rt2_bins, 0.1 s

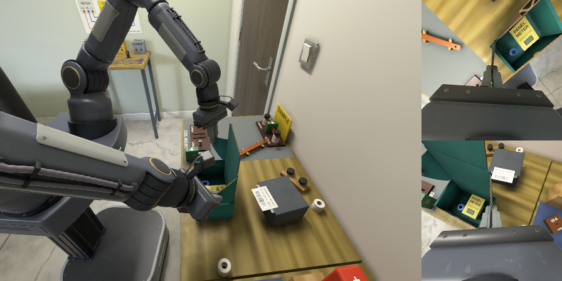R 529 -142 147, 52 41 -75, 62 -78 1, 3. L 514 86 150, 14 -11 -98, -64 -77 0, 2. Base. Camera 527 -431 579, -3 77 -64, 100 6 1

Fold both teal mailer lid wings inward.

0 126 132 128 128 127 114 245 125 128 128 128 128 142 245 128 128 128
